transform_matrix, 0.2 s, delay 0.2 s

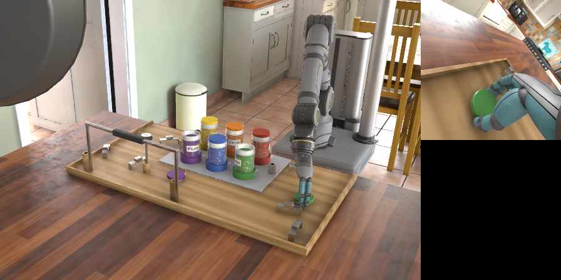R 486 130 25, 0 0 -100, 94 34 0, 48, tips 13 10 105, 20 71 106, 5 70 106. Base. Camera 1581 474 705, -78 -46 -42, -51 86 2
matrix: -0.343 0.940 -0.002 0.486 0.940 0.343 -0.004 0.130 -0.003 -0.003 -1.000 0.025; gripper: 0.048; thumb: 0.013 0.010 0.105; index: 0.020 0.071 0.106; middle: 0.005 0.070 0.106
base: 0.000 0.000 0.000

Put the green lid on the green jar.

matrix: -0.291 0.957 -0.002 0.486 0.957 0.291 -0.005 0.122 -0.004 -0.004 -1.000 0.056; gripper: 0.032; thumb: 0.014 0.028 0.102; index: 0.019 0.061 0.104; middle: 0.005 0.059 0.103
